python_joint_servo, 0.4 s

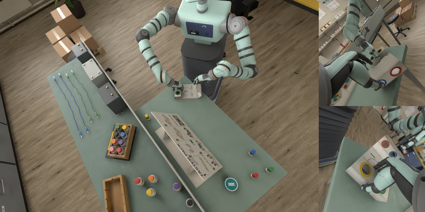R joints 111 39 -111 79 -45 56 84, 520 -22 22, 6 -6 -100, -38 92 -8, 26, tips 13 11 104, 13 62 105, 5 38 52. L joints 47 40 -10 116 109 -106 21, 477 124 103, 4 -16 -99, -39 91 -16, 40, tips 13 -3 104, 13 -75 105, 5 -37 62. Torso joints 191. Base. Camera 1099 310 1092, -34 -34 -88, -40 90 -19
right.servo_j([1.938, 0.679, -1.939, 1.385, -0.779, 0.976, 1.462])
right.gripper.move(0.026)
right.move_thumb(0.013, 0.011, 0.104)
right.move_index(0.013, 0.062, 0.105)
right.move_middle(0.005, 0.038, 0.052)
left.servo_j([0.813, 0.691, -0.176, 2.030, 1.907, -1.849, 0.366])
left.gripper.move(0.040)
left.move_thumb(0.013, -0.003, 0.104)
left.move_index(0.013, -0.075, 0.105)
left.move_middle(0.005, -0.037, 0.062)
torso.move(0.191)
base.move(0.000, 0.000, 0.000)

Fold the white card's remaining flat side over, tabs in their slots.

right.servo_j([1.940, 0.670, -1.946, 1.379, -0.784, 0.979, 1.466])
right.gripper.move(0.011)
right.move_thumb(0.013, 0.033, 0.100)
right.move_index(0.015, 0.045, 0.101)
right.move_middle(0.005, 0.037, 0.053)
left.servo_j([0.470, 0.454, 0.134, 2.111, 1.902, -1.617, -0.039])
left.move_thumb(0.013, -0.004, 0.104)
